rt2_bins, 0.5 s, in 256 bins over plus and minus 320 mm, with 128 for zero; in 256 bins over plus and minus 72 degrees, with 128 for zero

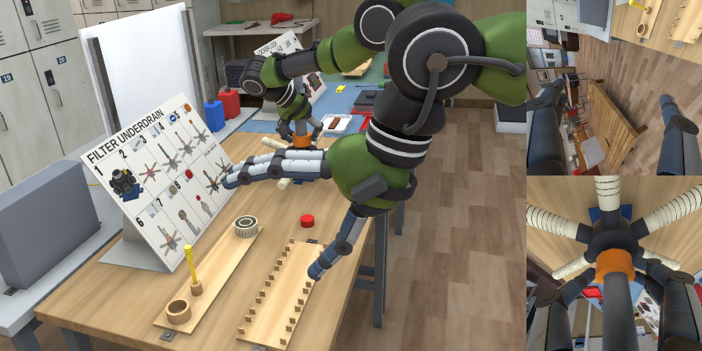R 446 -498 120, -6 -47 -88, 99 -14 1, 48, tips 0 -33 145, 12 32 146, -12 32 146. L 356 224 316, 83 1 -56, -56 0 -83, 126, tips 0 75 145, 12 -74 147, -12 -74 147. Base. Camera 257 630 590, 24 -86 -45, -97 -22 -10

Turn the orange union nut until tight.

0 128 127 128 128 128 204 141 128 127 128 128 130 128 128 130 128 128 128 128 128 128 128 0 128 128 128 128 128 128 128 128 128 128 128 128
